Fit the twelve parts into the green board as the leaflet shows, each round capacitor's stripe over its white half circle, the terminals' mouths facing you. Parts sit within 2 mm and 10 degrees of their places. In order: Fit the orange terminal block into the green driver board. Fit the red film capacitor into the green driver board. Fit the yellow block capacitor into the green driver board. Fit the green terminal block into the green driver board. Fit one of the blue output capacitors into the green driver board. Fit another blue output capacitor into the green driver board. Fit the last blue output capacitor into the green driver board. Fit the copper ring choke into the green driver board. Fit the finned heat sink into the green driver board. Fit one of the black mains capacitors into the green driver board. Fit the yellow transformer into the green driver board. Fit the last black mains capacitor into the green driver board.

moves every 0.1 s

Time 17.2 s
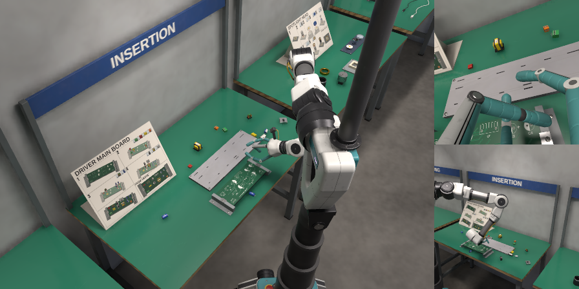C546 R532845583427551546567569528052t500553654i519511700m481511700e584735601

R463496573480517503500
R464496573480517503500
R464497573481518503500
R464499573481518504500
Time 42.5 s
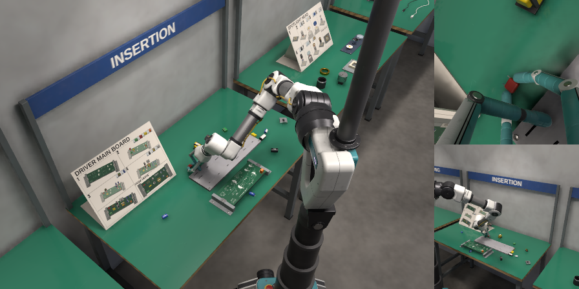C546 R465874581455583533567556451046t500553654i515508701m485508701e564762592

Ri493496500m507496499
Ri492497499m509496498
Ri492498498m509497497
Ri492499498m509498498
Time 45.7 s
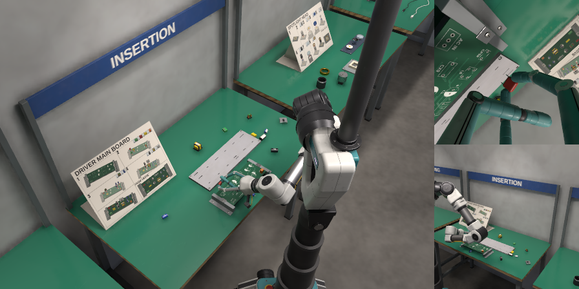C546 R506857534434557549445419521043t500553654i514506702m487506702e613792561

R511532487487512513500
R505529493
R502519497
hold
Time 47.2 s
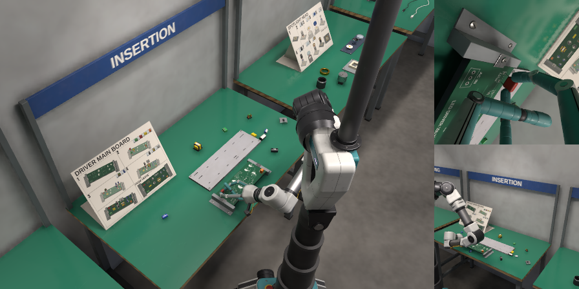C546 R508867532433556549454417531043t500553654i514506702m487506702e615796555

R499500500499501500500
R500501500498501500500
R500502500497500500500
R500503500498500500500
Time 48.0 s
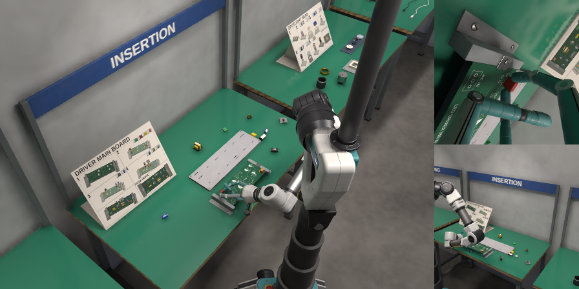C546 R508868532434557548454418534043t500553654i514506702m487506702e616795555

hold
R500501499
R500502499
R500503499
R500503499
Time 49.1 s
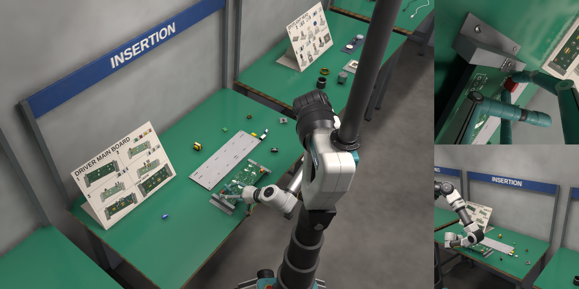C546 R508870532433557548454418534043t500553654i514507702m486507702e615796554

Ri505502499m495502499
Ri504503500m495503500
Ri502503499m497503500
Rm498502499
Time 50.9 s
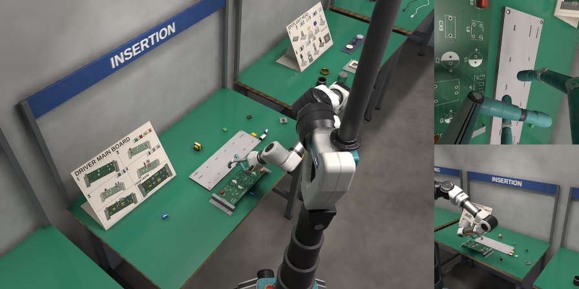C546 R521854560449578537471444578055t500553654i521512699m479512700e626762579

R517493564476526497500e543474483
R517494562479526497500e545496468
R518494562481526496500e534507469
R518496563481526495500e521512475
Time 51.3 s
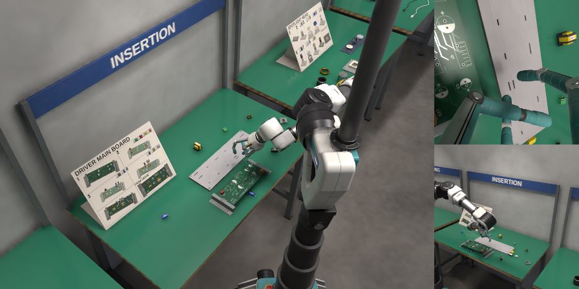C546 R526854577460587529491465593055t500553654i521512699m479512700e638756573

R519497566481528493500e508519482
R519498569480530492500e496529486
R520499573480533491500e482543488
R521500576481534489500e466556489
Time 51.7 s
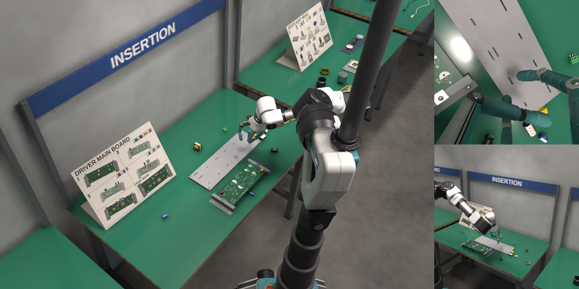C546 R535854602476595519523487596055t500553654i521512699m479512700e639764567

R521505576481536488500e452551501
R521510573483535487500e444534517
R519516566485532487500e445515528
R515521556489527488500e450504530
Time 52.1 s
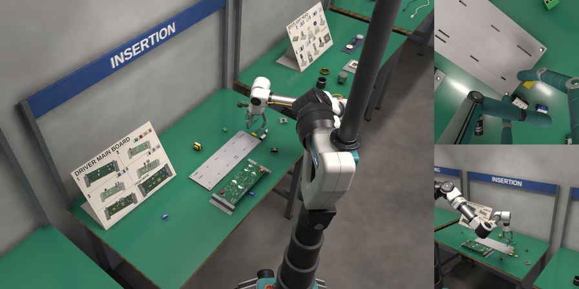C546 R543857625493600505557500582055t500553654i521512699m479512700e625777570

R510522537494518492500
R506521519
R503514506500504498500
hold
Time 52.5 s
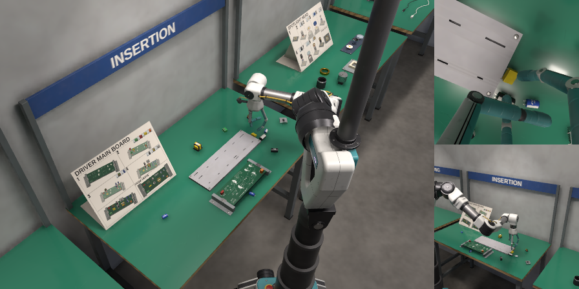C546 R546864634500600499569501572055t500553654i521512699m479512700e616778574

hold
hold
hold
R500506498
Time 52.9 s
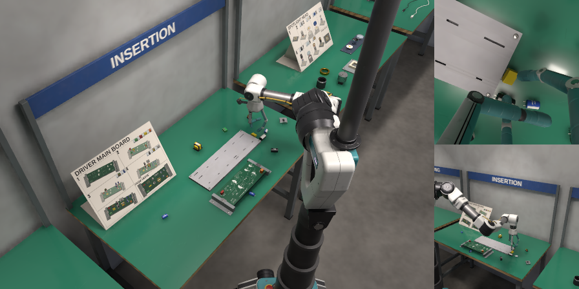C546 R546865634500600500569500572055t500553654i521512699m479512700e616778574

R500513498500499500500
R500520498
R500524498501499500500
R500522499501499500500
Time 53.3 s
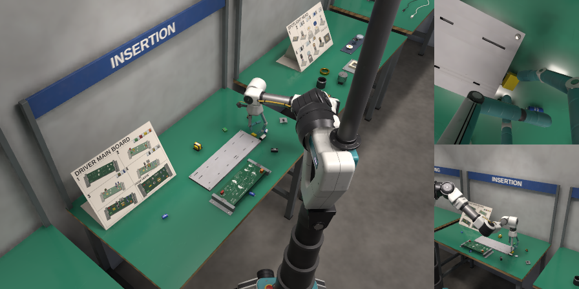C546 R546872634500600500569500573055t500553654i521512699m479512700e615779574

R500518498
R500510499
hold
hold
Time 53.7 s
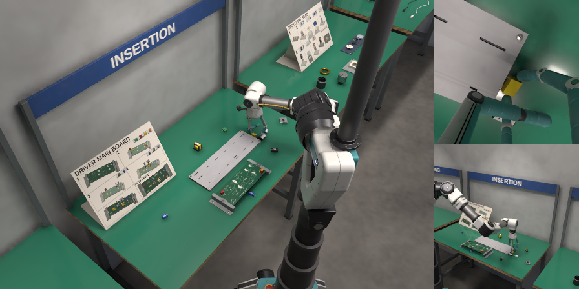C546 R546876634500600500568500573055t500553654i521512699m479512700e613781573

hold
R500499499
hold
Ri496498501m505497501
Rm504498502
Ri496498501m504498501
Ri496498501m506497500
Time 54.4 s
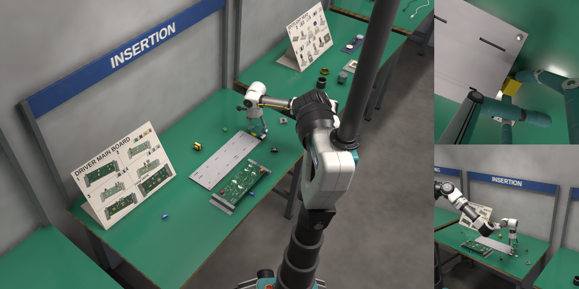C546 R546876634500600500568500573051t500553654i519510701m482510701e613781573

hold
Ri495498501m506497500
Ri493498500
hold
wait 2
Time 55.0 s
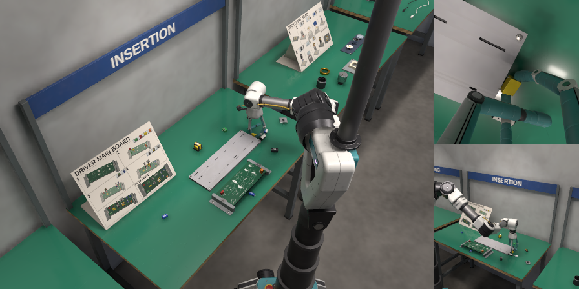C546 R546875634500600501568499573049t500553654i518509703m482509703e613781573

R500492498
R499482498500499500500
R496466499499492501500e504485510
R492454498499484501500e505478515
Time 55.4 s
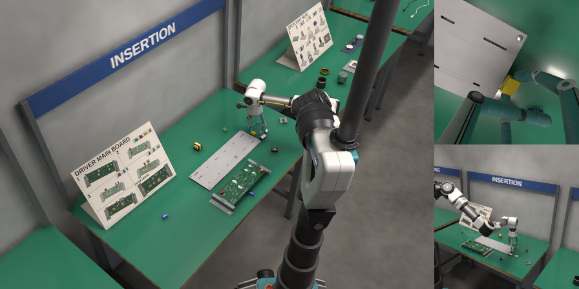C546 R546871634500600500567500574049t500553654i517509703m482508703e615780573

R485452498498470502500
R479458496497459503500
R475467496497451504500
R473475496497448505500
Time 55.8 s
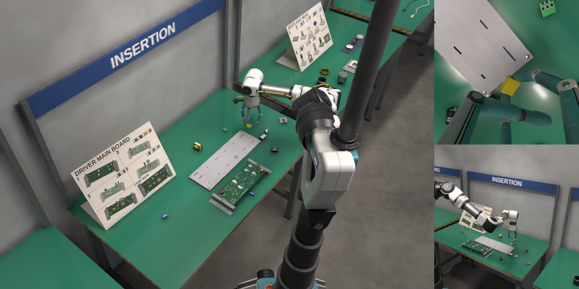C546 R539857633497600497527504596049t500553654i517509703m482508703e615771579

R473484496498447505500
R472490496498447506500e481479520
R472495496499447507500e480481519
R472497496500447508500
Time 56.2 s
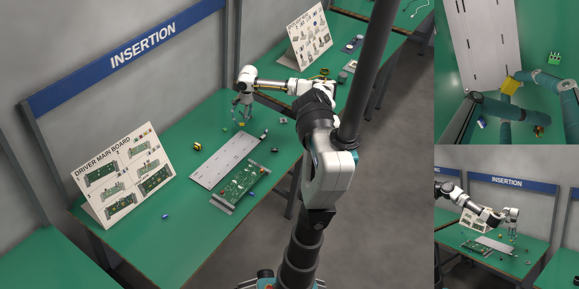C546 R531854632494600493477505597049t500553654i517509703m482508703e611765585

R473498496500447508500
R473498496501447509500
R473498496501447509500
R473499496502447510500
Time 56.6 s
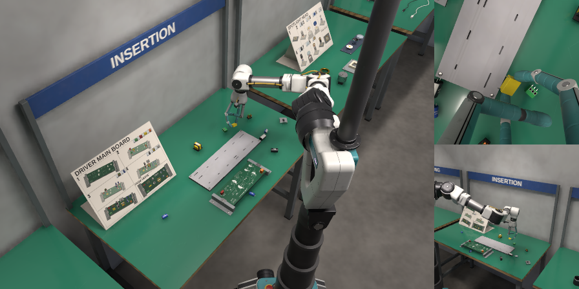C546 R521854631490599488422499563049t500553654i517509703m482508703e606761589

R473498496502447511500
R473499497503447511500e475490510
R473500496504447512500e474491510
R473503496504448512500
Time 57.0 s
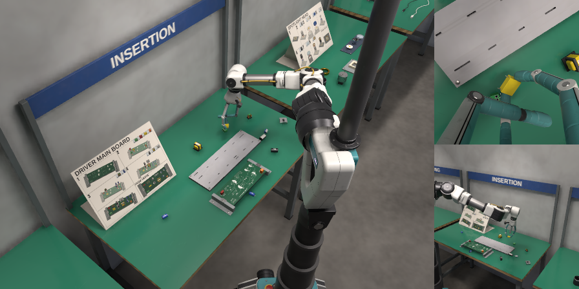C546 R512854630486598484401487510049t500553654i517509703m482508703e599758592

R473508496505448513500
R473514496505448513500
R473522497506448514500
R475530497506451514500
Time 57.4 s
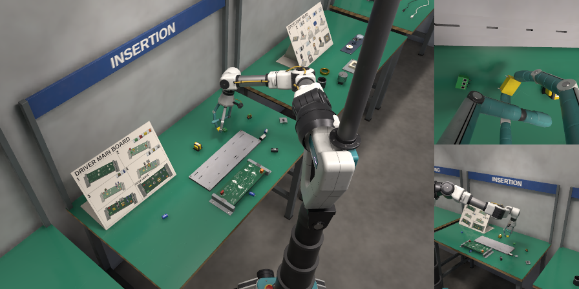C546 R503860629482596480414475455049t500553654i517509703m482508703e590758594

R481538497505461511500
R487542497503474508500
R494538497502486505500
R497529497
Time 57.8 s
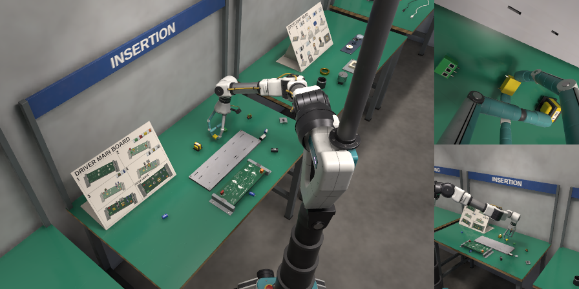C546 R498873629480595477433470432049t500553654i517509703m482508703e581765591

R500517498
hold
R502501498501500500500
R502499498
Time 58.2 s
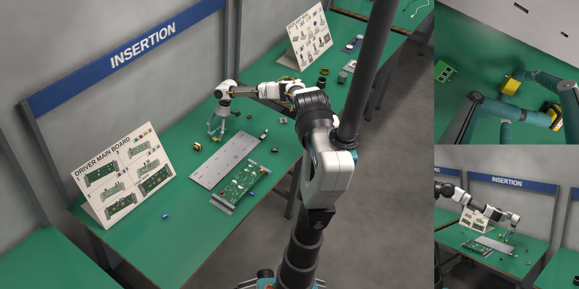C546 R498876629480595478434470431049t500553654i517509703m482508703e579768590

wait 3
R502498499
hold
R502497499
hold
hold
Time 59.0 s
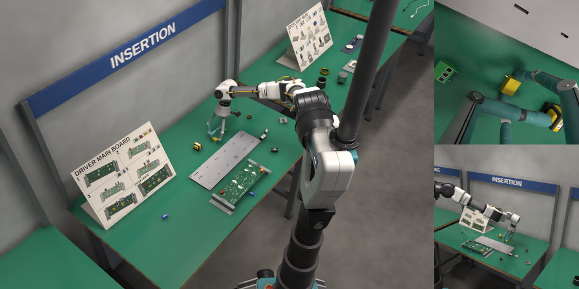C546 R498876629480595478434470431049t500553654i517509703m482508703e579768590

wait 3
R502497498
R503496497
hold
R502497498
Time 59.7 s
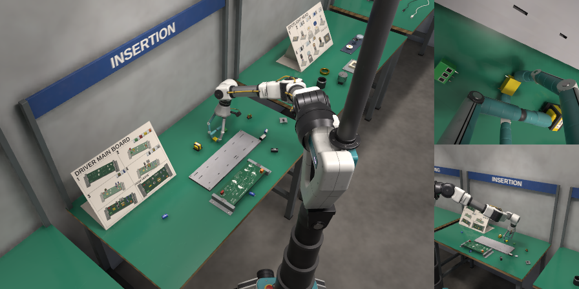C546 R498875629480596478434470431049t500553654i517509703m482508703e580768590

hold
hold
hold
Ri503502500m497502500
Ri505503500m495503500
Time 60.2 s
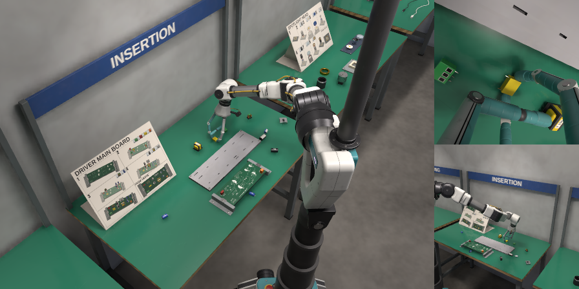C546 R498875629480595478434470431051t500553654i519510703m481509703e579768590

Ri506504500m494504500
Ri502501500m498501500
Ri500500498m501500498
Ri500500498m501501498
hold
Ri499500499m500501499
Ri499500499m501500499
Ri499500499
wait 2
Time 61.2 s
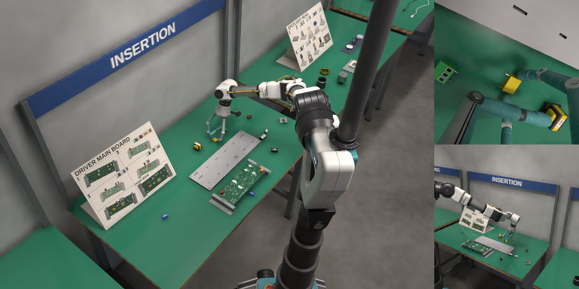C546 R498875629480595478434470431055t500553654i521512700m479512700e579768590

R500496497506500495500
R499494495512500489500
R497493493518500483500
R496493491522500479500
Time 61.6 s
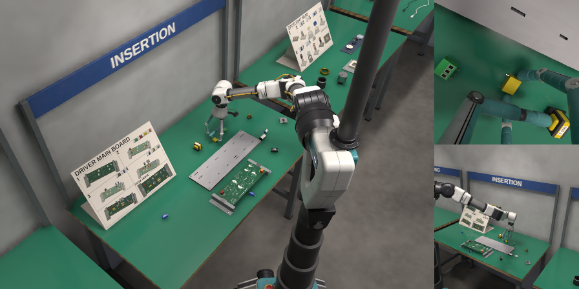C546 R498875628492599490431487429055t500553654i521512700m479512700e579766591

R495494491524500478500
R494495491525500477500
R494497492526500477500
R494498491526500477500
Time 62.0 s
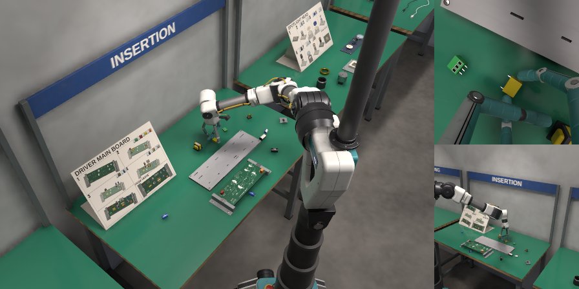C546 R499874628517597516433524430055t500553654i521512700m479512700e570768590

R493499491526500477500
R493500491526500477500
R493500492523499480500
R495500493519499484500
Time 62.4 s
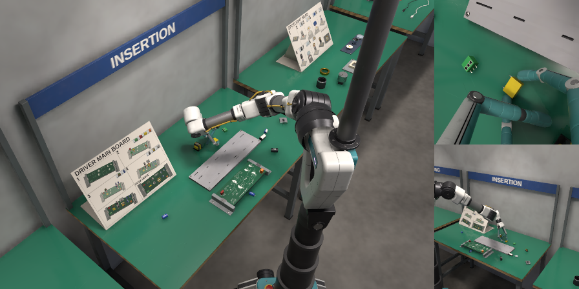C546 R498874627539583540442556440055t500553654i521512700m479512700e555778580

R497499495512499490500
R500499497507500494500
hold
hold
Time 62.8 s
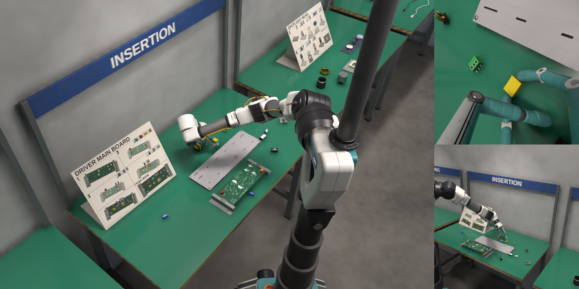C546 R497874627545576546447565445055t500553654i521512700m479512700e548781574

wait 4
R501499499
hold
R501499499
hold
hold
Ri496498501m504498501
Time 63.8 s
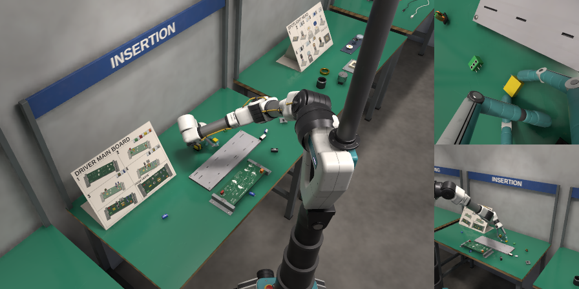C546 R497874627545576546447565445055t500553654i521512700m479512700e547781574

hold
Ri495497501m505497501
Ri494497500m506497500
Ri494497500m506497500
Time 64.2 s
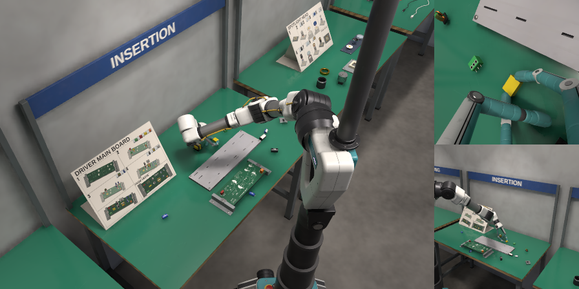C546 R497874627545576546447565445049t500553654i518509702m482509702e547781574

Ri492497499m508497499
Ri492498499
Rm507499499
hold
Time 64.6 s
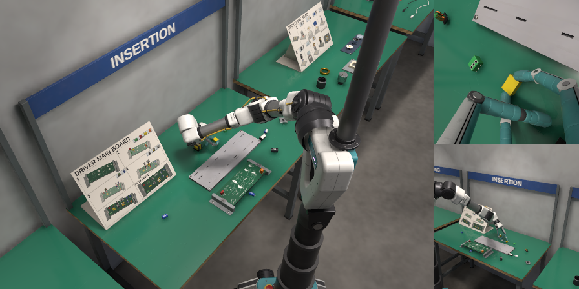C546 R497874627545576546447565445048t500553654i517508702m482508702e547781574

hold
R502489499
R502479498500500501500
R504467493502501504500
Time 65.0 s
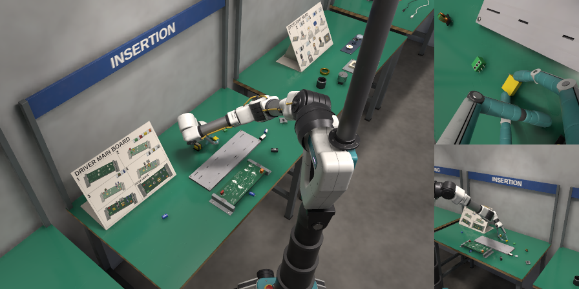C546 R497871627545577546447564445048t500553654i517508702m482509703e548780575

R507459484504503508500
R511458472507507515500
R515461460509510521500
R519468448510513528500
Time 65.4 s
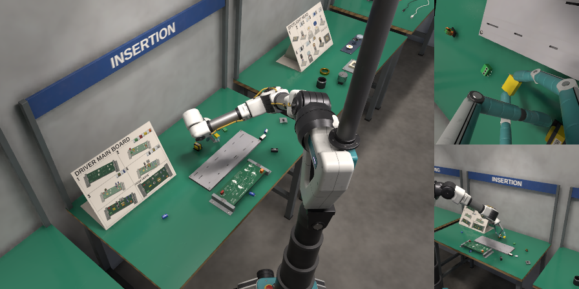C546 R500859618535580550433558454048t500553654i517508702m482509703e561775583

R522474438511516533500
R525481432510518537500
R526487429508520540500
R527493427506520542500
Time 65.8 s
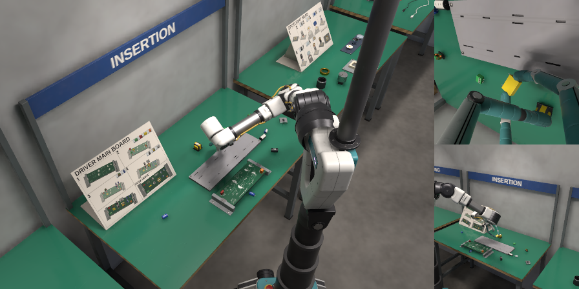C546 R505854598511583555408530474048t500553654i517508702m482508703e580774586

R527496427503521542500
R527498427501521543500
R526499428498520543500
R526499429496520543500
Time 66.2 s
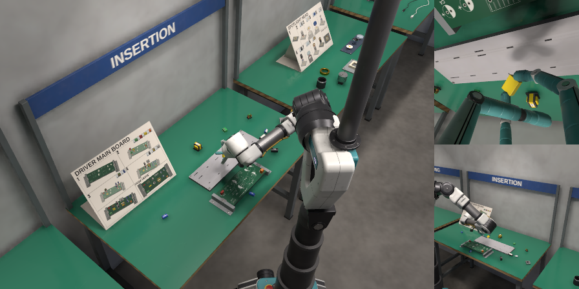C546 R511854575485581556401484496048t500553654i517508702m482508703e599782577

R526500429493519543500
R526501429491518542500e571513447
R526503428488517542500e570505446
R526506428486516542500e567497447
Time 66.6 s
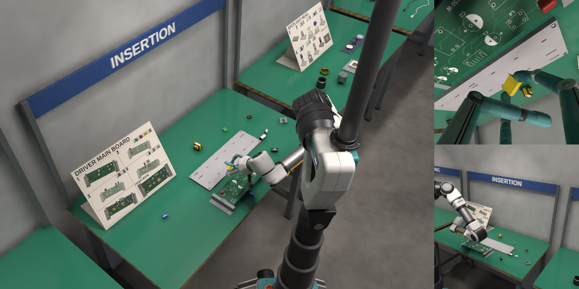C546 R517854553460574554420443519048t500553654i517508702m482508703e621789560

R525512431484514540500e560493449
R520521441486510533500e544493459
R515531456488507525500e527496471
R508533473
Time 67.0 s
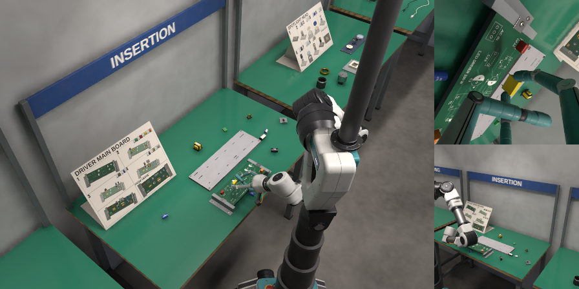C546 R522860535442564550447423537048t500553654i517508702m482508703e636788544

R503530487496501508500
R501519495
R500510498
hold
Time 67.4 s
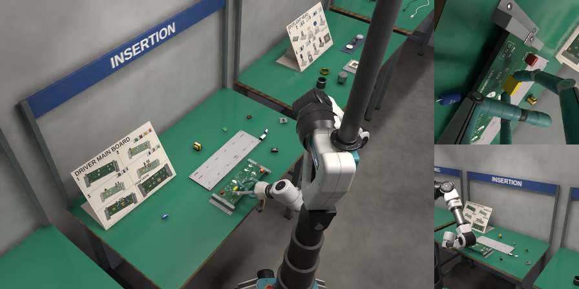C546 R523866533439562549451422538048t500553654i517508702m482508703e637789542

hold
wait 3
R498500499
R497500499
hold
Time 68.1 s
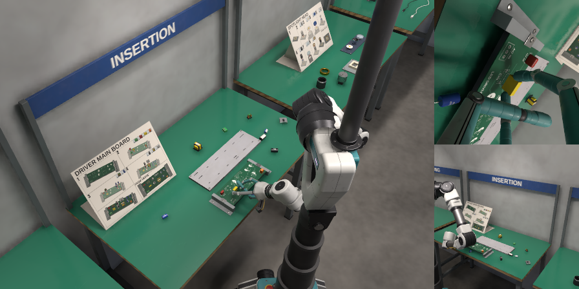C546 R522867533439562549451422538048t500553654i517508702m482508703e637789542

hold
hold
R500500499499501499500
R500500499498502498500
R499501499498502498500
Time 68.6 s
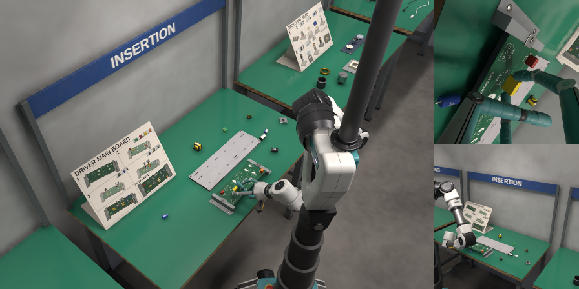C546 R522867533440563549451423539048t500553654i517508702m482508703e637789542

R499502499
R499503499
R500503499
R500502499
